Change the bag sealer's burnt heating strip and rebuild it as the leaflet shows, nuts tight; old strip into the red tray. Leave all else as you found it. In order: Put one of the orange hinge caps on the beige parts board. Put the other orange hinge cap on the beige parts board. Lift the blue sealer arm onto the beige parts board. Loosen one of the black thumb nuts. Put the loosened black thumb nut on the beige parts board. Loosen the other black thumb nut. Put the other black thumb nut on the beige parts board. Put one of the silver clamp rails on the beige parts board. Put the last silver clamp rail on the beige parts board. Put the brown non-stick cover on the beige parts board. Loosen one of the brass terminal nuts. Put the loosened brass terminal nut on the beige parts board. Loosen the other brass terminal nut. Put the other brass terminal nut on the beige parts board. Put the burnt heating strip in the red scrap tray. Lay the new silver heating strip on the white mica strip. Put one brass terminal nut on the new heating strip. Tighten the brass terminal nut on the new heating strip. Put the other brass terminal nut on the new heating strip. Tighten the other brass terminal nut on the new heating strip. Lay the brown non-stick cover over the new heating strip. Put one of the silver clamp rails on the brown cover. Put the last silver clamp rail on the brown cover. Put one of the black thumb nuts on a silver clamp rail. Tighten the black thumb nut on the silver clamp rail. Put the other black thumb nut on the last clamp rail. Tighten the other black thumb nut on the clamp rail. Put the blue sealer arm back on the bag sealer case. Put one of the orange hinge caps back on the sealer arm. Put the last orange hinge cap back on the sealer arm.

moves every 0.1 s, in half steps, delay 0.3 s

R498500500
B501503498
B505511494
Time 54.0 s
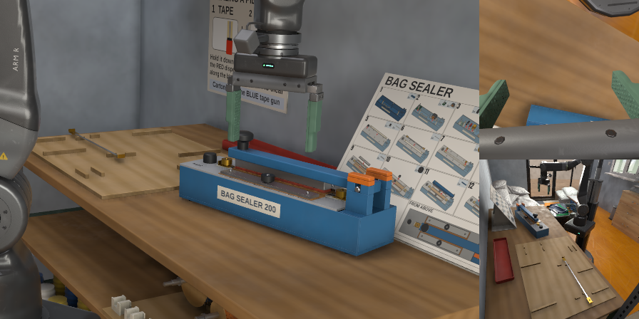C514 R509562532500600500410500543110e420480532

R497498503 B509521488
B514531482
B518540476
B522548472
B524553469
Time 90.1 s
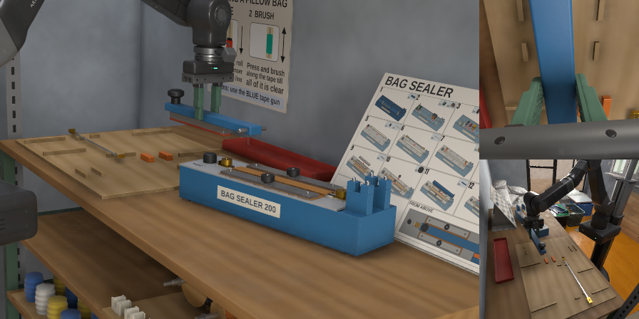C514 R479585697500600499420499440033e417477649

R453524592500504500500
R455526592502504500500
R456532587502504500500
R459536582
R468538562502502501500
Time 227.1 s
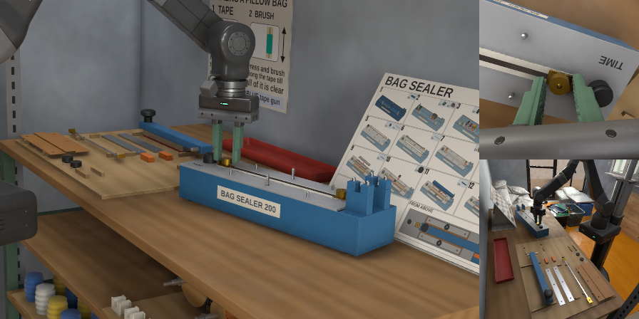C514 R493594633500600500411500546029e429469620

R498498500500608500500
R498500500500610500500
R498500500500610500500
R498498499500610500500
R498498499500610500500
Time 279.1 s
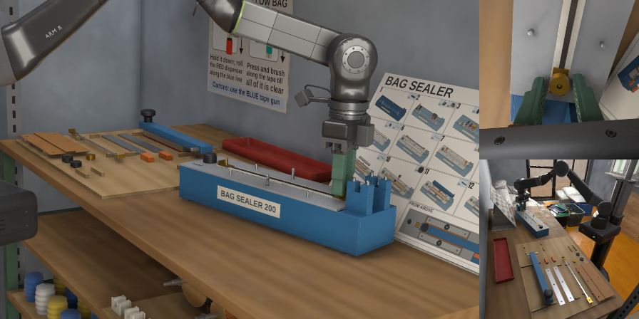C514 R544593584500600500558500581029e460496596

R498496500500604500472
R498498500500562500500
R498498499500520500500
hold
hold
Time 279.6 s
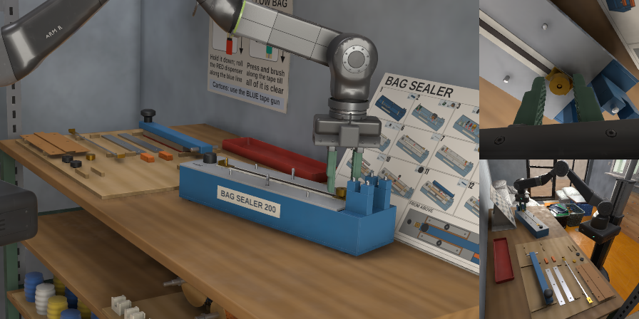C514 R544593584500600500600500490029e460496596

hold
R498498500500492498500
R498498500500454498500
R498498500500412500500
R498498500500392500500
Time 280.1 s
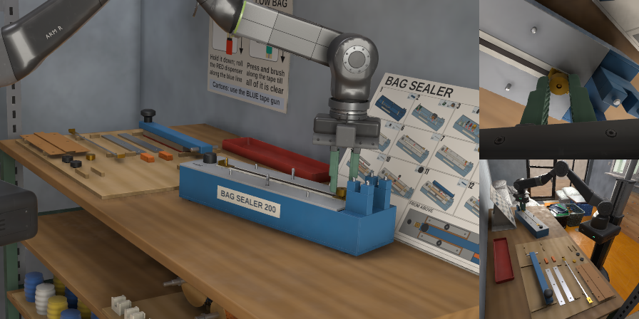C514 R544593584499600500598501481020e460496596

R498498500500390498500
R498498500500390500500
R498498500500390500500
R498498500502390500500
R498496500502390500500
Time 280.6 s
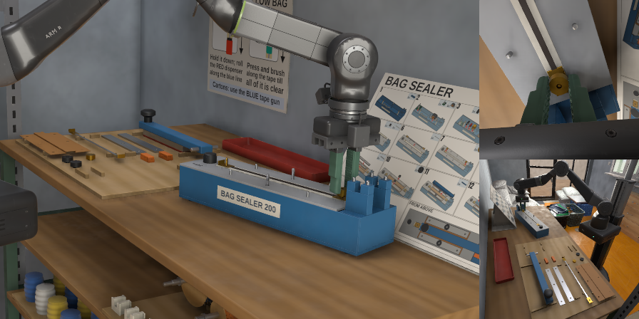C514 R544593584500600500583500556020e460496596

R498496500500390500500
R498496500500388498500
R498496500501388498500
R498496500500390500500
R498496500500390500500
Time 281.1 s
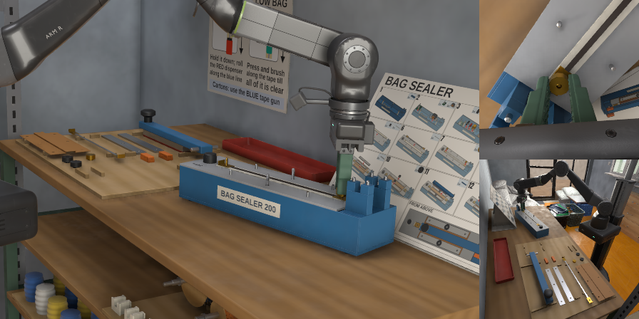C514 R544593584499600500492500600020e460497596

R498496500500390500500
R498494500500390500500
R498494500502390500500
R496494501502390500500
R496496501500390498500
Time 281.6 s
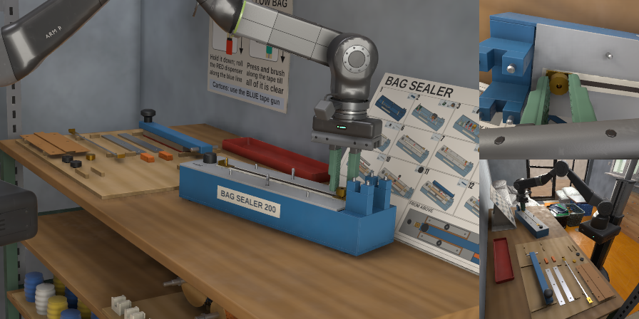C514 R544593584499600499409500541020e460496596

R498496499500390498500
R498496499500398500500
R498498499500436500500
hold
R496498501
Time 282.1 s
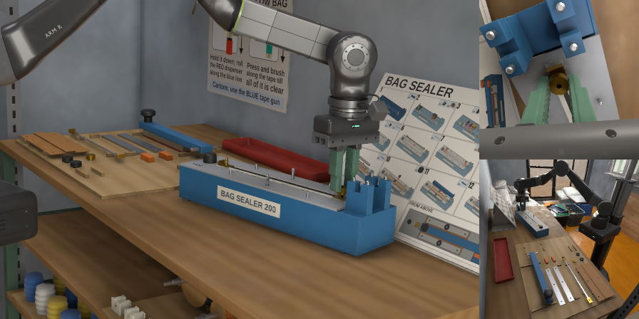C514 R544592584500600500420500440020e460496596

R496498501500500500500
R498494500
R498480499
R496464499
R494458501
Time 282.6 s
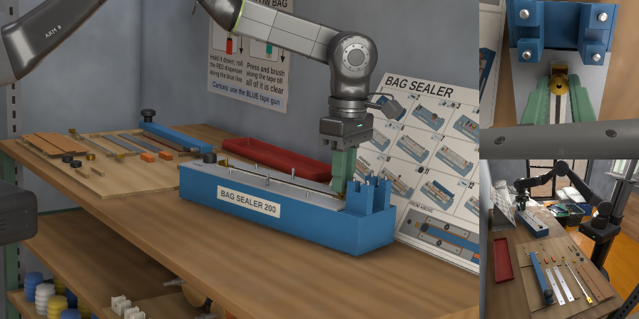C514 R544593584500600500440500420020e460496596

R488458509
R466468527
R444478547
R426486560
R420492567
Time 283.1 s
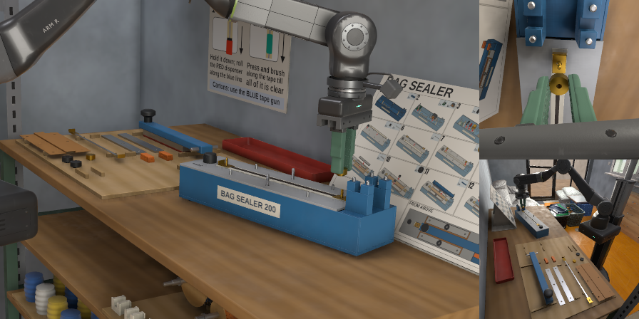C514 R542584586500600500440500420020e457492596

R418496568
R418500568
R418502568500498502500
R418502568
R418502568
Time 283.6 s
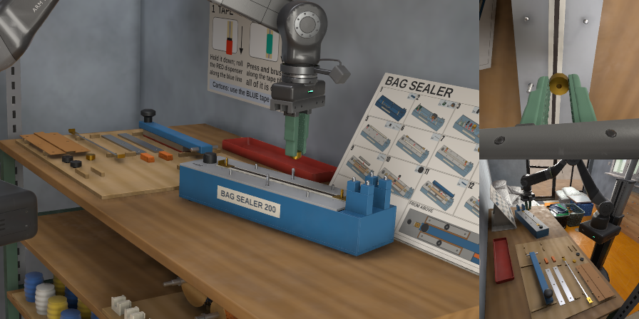C514 R522582603500600500440500420020e443477604

R418504568
R418504568
R418506568
R418508568
R418508568502498500500
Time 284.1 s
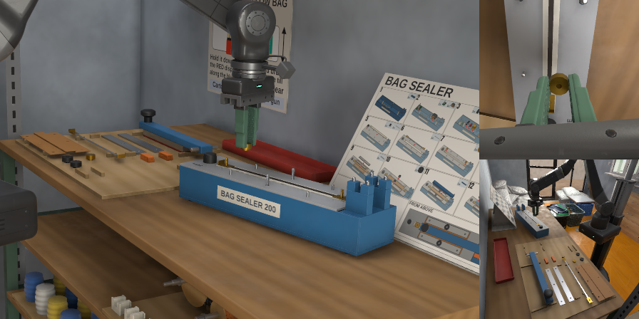C514 R500583622500600499441499419020e429467612

R418508568
R418508566
R420510567
R420512567
R419514565
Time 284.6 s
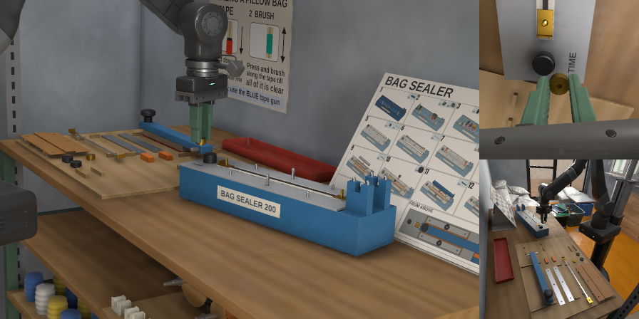C514 R477586642500600500442500419020e416462620

R419516565
R420516567
R420518567500498500500
R421520565
R421522565
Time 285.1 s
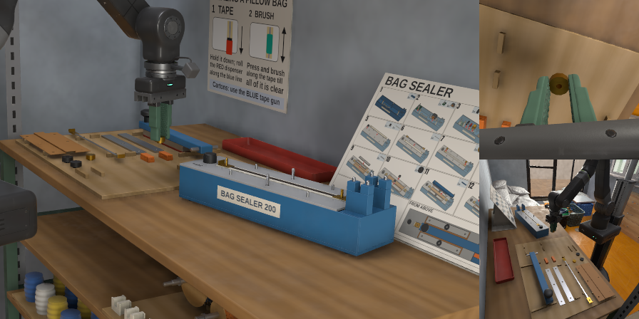C514 R455590660500600500441500419020e406460629

R423526565
R423530563
R427536562
R434542556
R452544539
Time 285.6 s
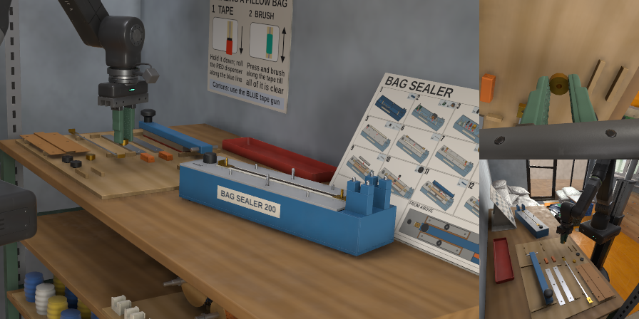C514 R434597679501600499442500418020e396462640

R471542524500498502500
R488534511
R496524501
R499512496
R499502496502500500510
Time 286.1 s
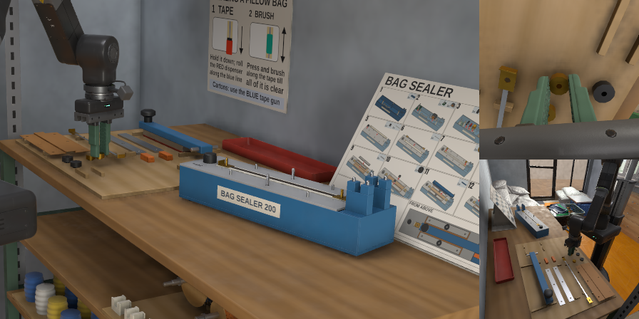C514 R420609691500600499443499418020e390469654

R501498498502500500509
hold
hold
hold
hold
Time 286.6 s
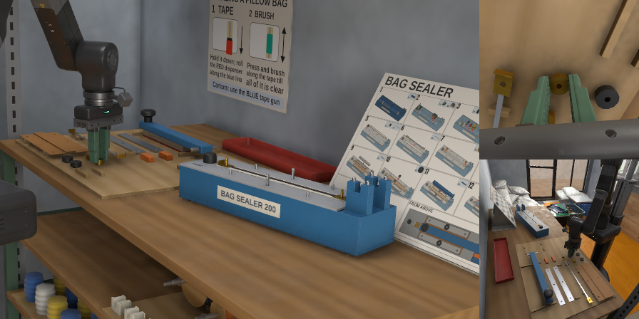C514 R420611691500600500443500418026e391471656

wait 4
R501498498
hold
R501500496
hold
R500498498
R500494498
R503478495
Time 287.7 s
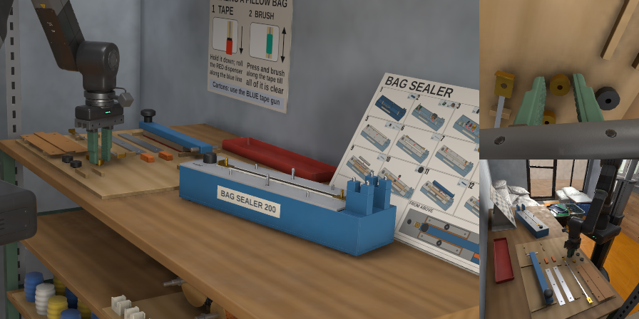C514 R420611691500600500443500418029e391471656

R509462487
R533458469500502500500
R560460450500504500487
R573466438500504500500
R574470434500504500500
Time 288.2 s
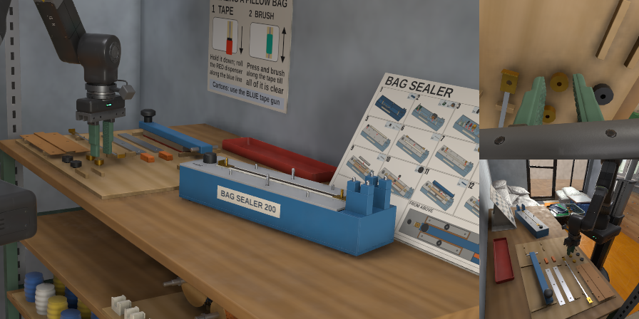C514 R422605689500600500443500418029e391469653

R574474434498504500500
R576476434
R578476433500504498500
R578478433500504498500
R576480434500504498500
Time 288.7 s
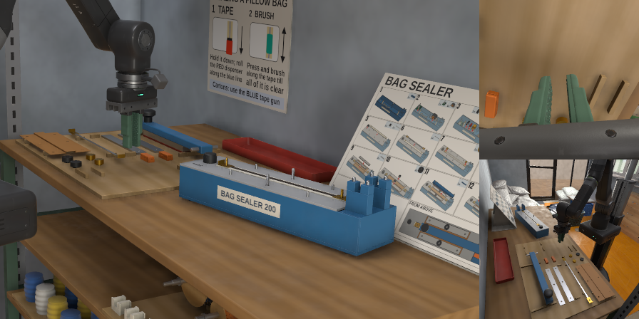C514 R443597672499600500440500420016e400463640

R576480434
R576480434500504498500
R577480435
R577482435498504500500
R576484434498504500500
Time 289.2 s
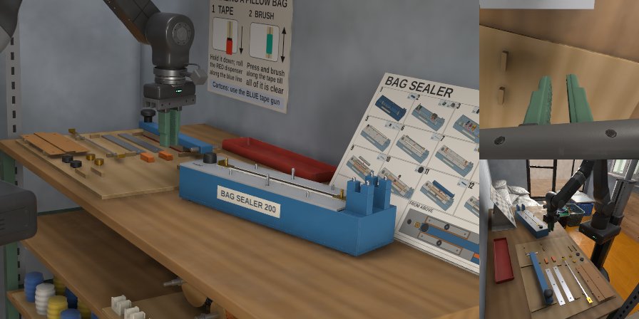C514 R465591654500600501437500422016e410462629

R576486434500504498500
R576484434500504498500
R576484434500504500500
R576488434500504500500
R576490434500504498500
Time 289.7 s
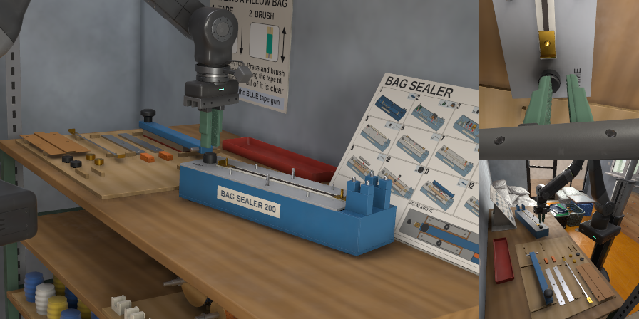C514 R486587635500600500434500425016e420464620

R574492434498504499500
R573494436
R568498442500502498500
R549506457
R529510474500502500500
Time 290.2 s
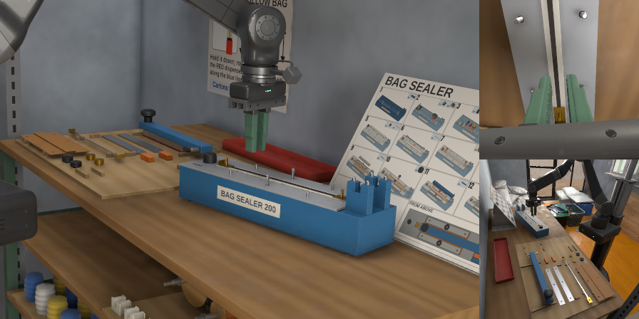C514 R508584617500600500431500427016e433470612

R512506489
hold
hold
hold
hold
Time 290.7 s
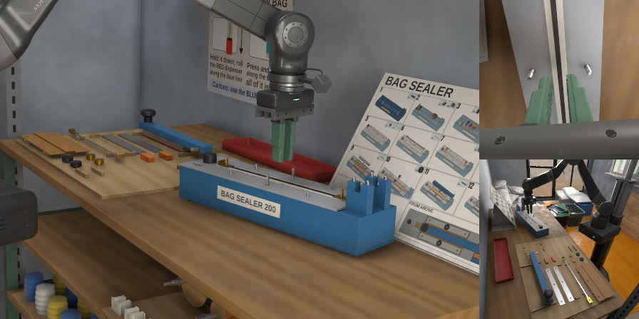C514 R519586609499600500430500428016e442476608

hold
R496498501
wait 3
R498514500
R496530501
R496536501
R496532499
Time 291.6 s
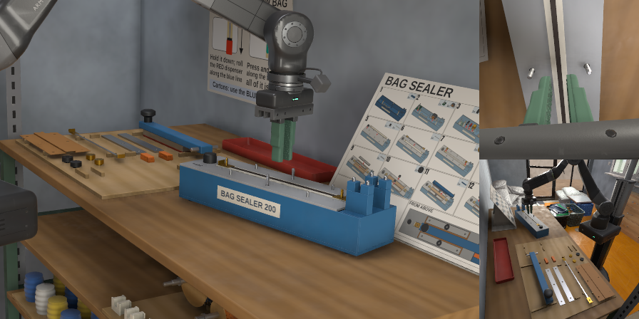C514 R518586609500600500430500428016e441476608

R498526499
R498518499
R498508500
hold
R496500501500500498485
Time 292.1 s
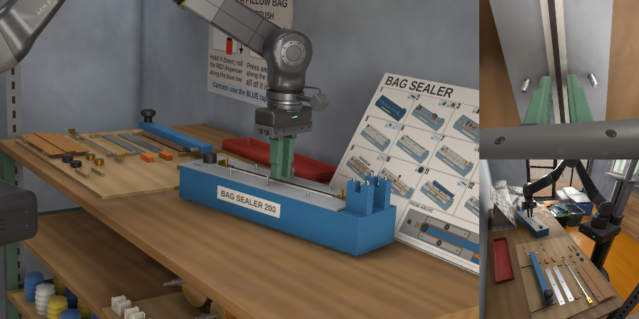C514 R518595609500600500430500428016e445480609

hold
hold
hold
hold
hold
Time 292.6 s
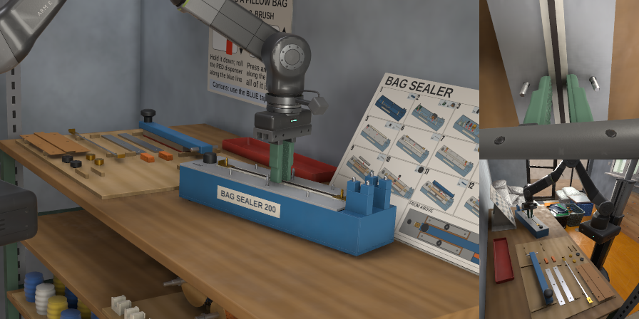C514 R518596609500600500430500428012e445480609

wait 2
R498484500
R498466500
R496456501
R498464500
R498482500
hold
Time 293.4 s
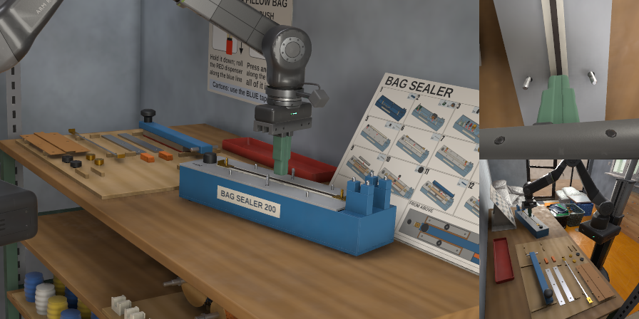C514 R518592609500600500430500428000e444478608

hold
R498498499500500500515
hold
R496498501
R496498501
hold
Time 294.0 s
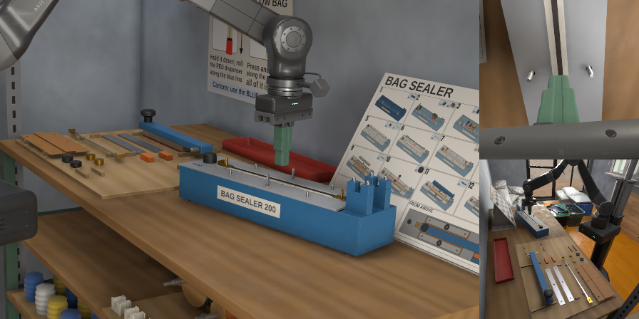C514 R518588609500600500430500428000e442477608

hold
R498502499
R498512499
R497524497
R498528499
R496524499
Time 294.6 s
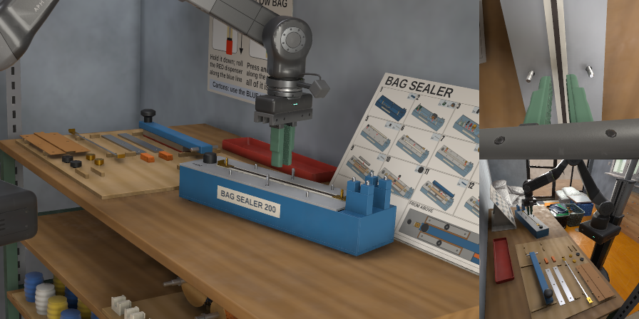C514 R518589609500600500430500428015e442477608

R496518501
R498512500
R498506499
hold
hold
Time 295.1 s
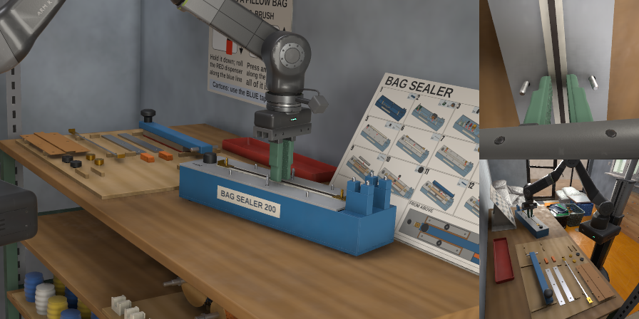C514 R518596609500600500430500428015e445480609

R498500500500500500485
hold
hold
hold
hold
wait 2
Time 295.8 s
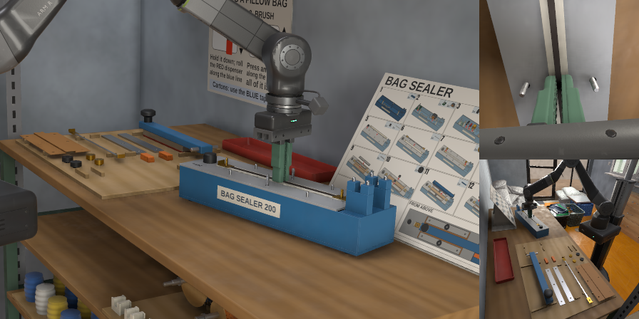C514 R518596609500600500430500428005e445480609

hold
R496484499
R496466499
R498456500
R499456504
R499460527502502500500
R500466556502504500500
R502474582501504498500
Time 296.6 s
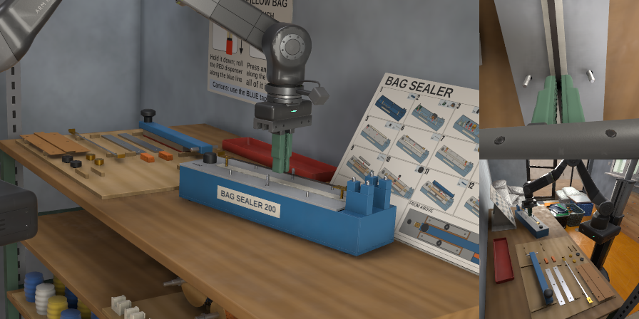C514 R518590609500600500430500428005e443477608

R503484596501504498500
R503494602503506497500
R503498602503506495500
R503502602503506495500
R503504602503506497500
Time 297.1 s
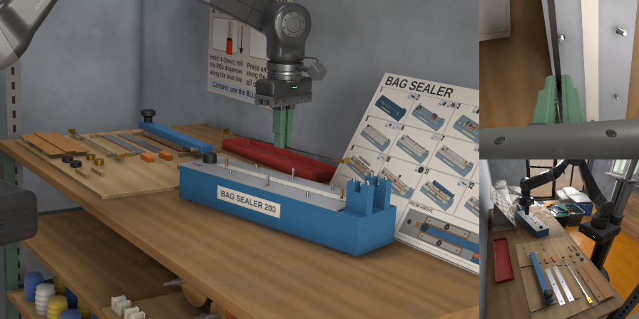C514 R519583626501600501428502430005e439476615

R505506602503506497500
R502508600503506497500
R502510600503506497500
R503512602503504497500
R502516600503504495500
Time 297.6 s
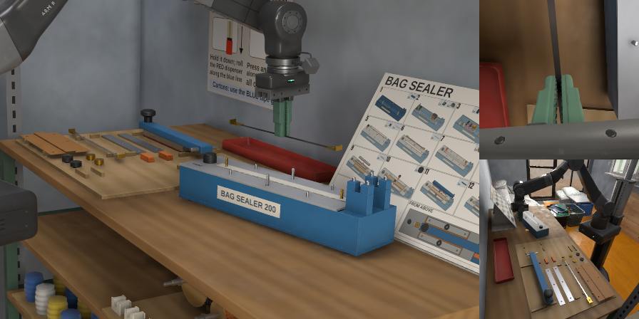C514 R521584654505600503424505435005e440482629

R502518600503506495500
R504518600503506497500
R504522598503506497500
R503526596503506497500
R503530594503504497500
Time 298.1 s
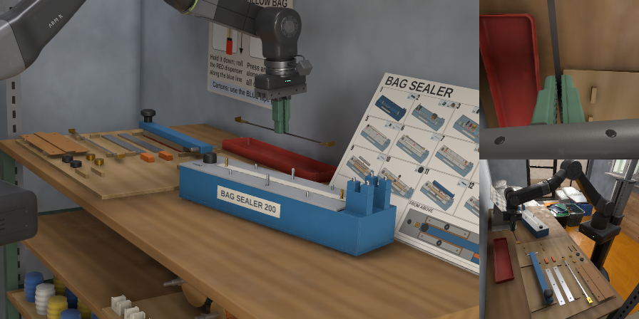C514 R522588683508600505421509439005e441493644

R503538588503504497500
R502544576503504497500
R500540549503504497500
R500532525
R500516508
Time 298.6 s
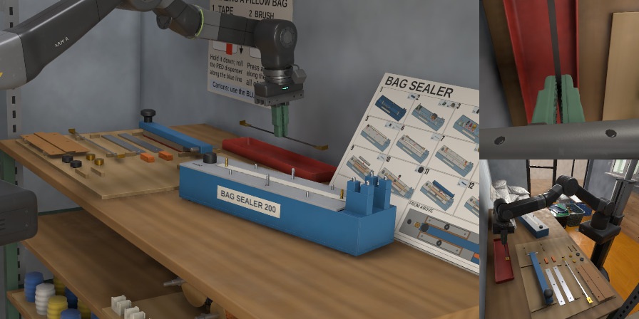C514 R524597710510599506418512444005e442513658

hold
hold
R498498499
hold
R498506499
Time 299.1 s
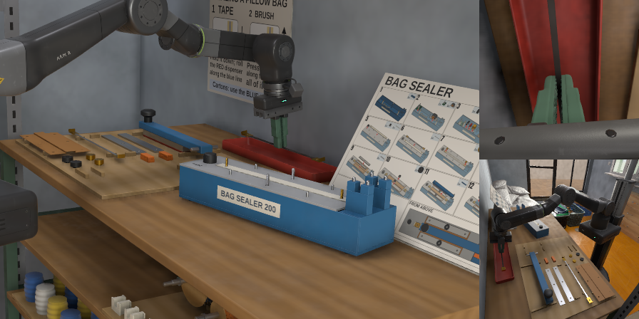C514 R525604717511599508417514445005e443523663

R498518499
R500528498
R500530498
R498526499
R498518499
R498510499
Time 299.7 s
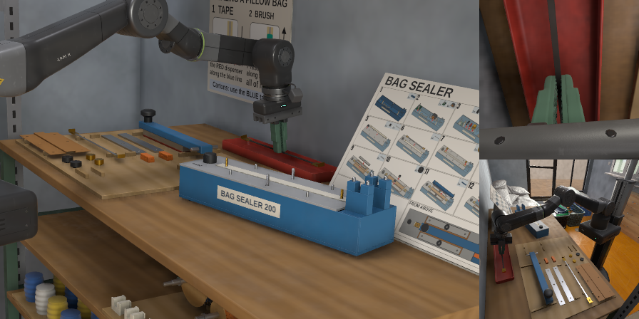C514 R525608717511599508417514445005e444525663

R498504499
R498500499500500500510
R498498499500500500509
hold
hold
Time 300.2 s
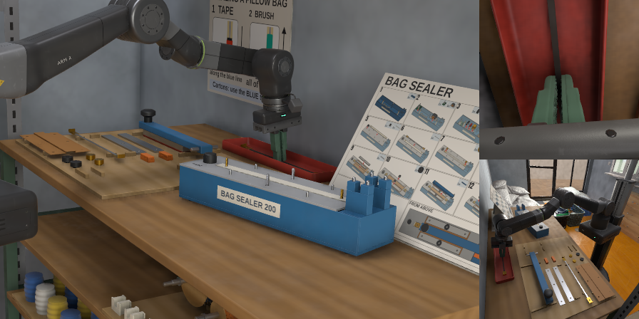C514 R525613717511599508417514445005e444527664

hold
hold
hold
hold
hold
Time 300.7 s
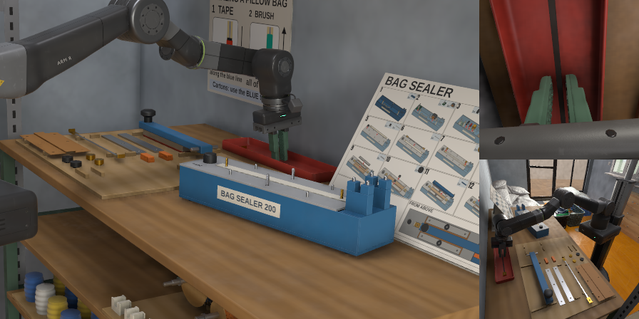C514 R525613717511599508417514445014e444527664

hold
R494478500
R484456502
R452448508
R421454514499500502514
R403460518
R398470519497500503500
R396476520
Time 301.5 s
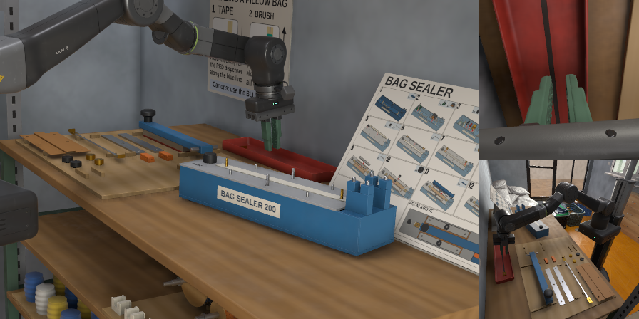C514 R517605719511599508417513445014e441518663

R396478520499500502500
R393478518499500504500
R393480518497500505500
R395484518497500505500
R396486520
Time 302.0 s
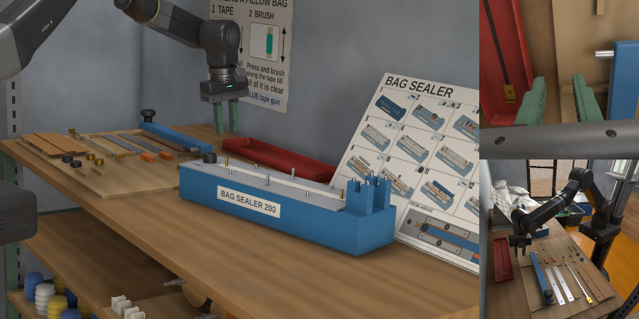C514 R489597724509599506417511445028e424498665

R393486518499502502500
R393486518497502505500
R396488520497500505500
R396490520
R393492518499500504500
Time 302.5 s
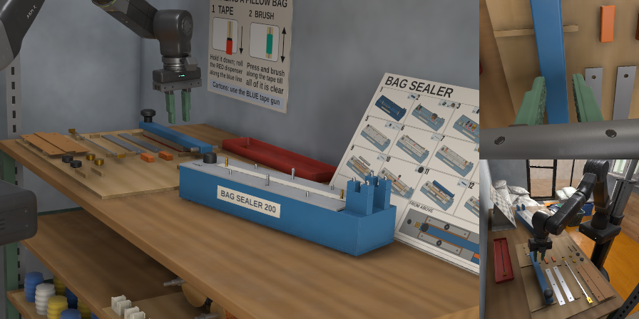C514 R459594730506600504416507446028e408487666

R393492518497500505500
R395494518
R395496518499500504500
R397500517499500504500
R407506515499500502500
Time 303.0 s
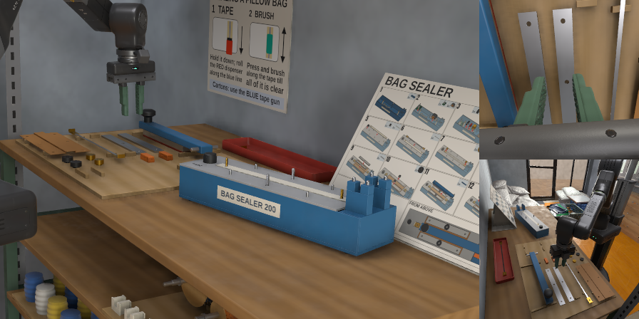C514 R430592736503600501416503446028e393482667

R431512511499500502500
R456514507
R480508503
hold
hold
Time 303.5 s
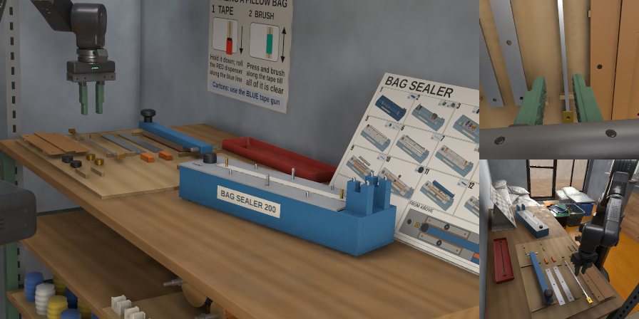C514 R406594741501600500416501446028e380481669

hold
hold
hold
R503498495
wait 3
R510508481500502502500
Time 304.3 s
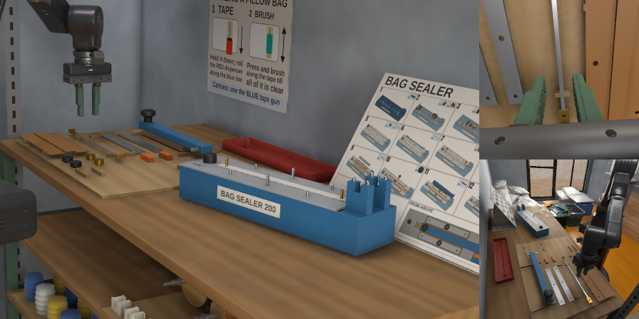C514 R405594741501600500416501446028e379481670

R520520466
R525534459
R523546461
R516548473
R507544486
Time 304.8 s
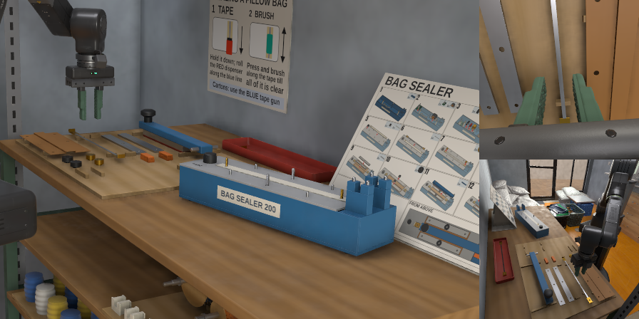C514 R407597738500600500415500447028e381481669

R500534494
R501524496
hold
R500502498
hold
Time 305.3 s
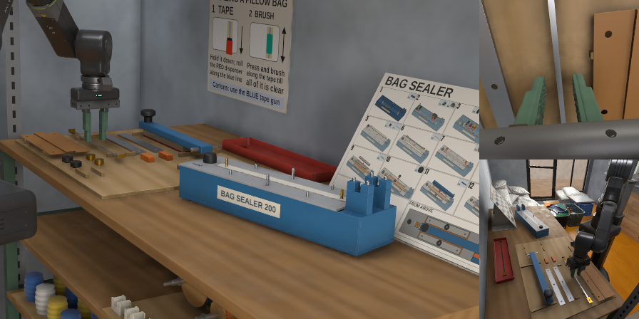C514 R411609732500600500416500446028e384484672

R500498498500500500472
hold
hold
hold
hold
hold
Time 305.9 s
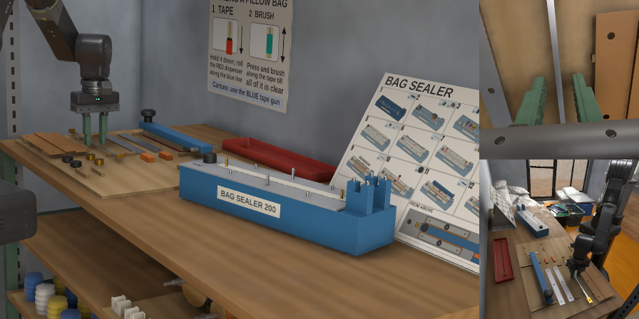C514 R411611732500600500416500446028e384485673

hold
hold
R506480490
R516462480
R535454458500498500500
R552456437500496500500
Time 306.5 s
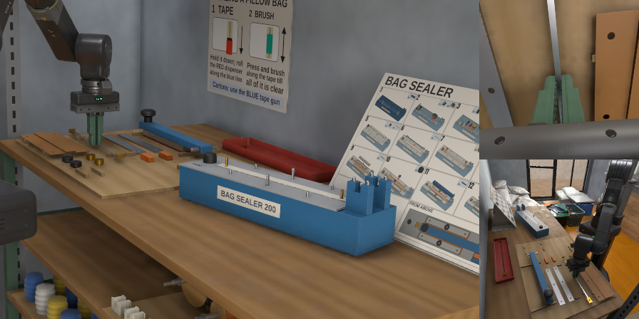C514 R411610732500600500416500446005e384485673

R564460426500496500500
R567466421500496500500
R567470421500496498500
R568474419498496499500
R568476419498496500500
